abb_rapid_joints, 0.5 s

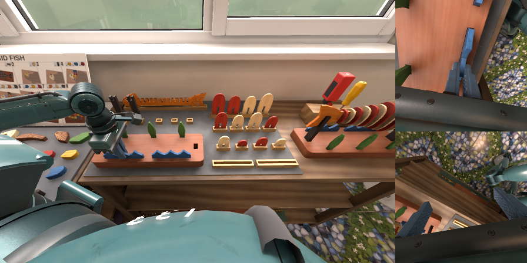R joints 143 83 -110 118 -68 115 -31, 312 -380 985, 1 0 -100, -94 35 -1, 110. L joints 90 98 -96 136 86 -86 -29, 273 368 786, 1 0 -100, -92 -39 0, 7. Torso joints 243. Base. Head 22 45. Camera 104 31 1173, 66 27 -71, 38 -93 0
T_ROB_R: MoveAbsJ [143.0,82.8,-110.4,118.0,-68.4,114.8,-30.9], vmax, fine, tool0;
T_ROB_R: g_MoveTo 110.0;
T_ROB_L: MoveAbsJ [90.4,98.3,-96.1,136.5,85.9,-85.8,-28.7], vmax, fine, tool0;
T_ROB_L: g_MoveTo 7.2;
Set_torso [242.5];
Set_base [0.0,0.0,0.0];
Set_head [22.3,44.9];

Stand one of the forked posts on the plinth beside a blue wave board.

T_ROB_L: MoveAbsJ [90.4,98.3,-96.0,136.5,85.9,-85.8,-28.6], vmax, fine, tool0;
T_ROB_L: g_MoveTo 22.2;
Set_base [-0.2,0.0,0.0];
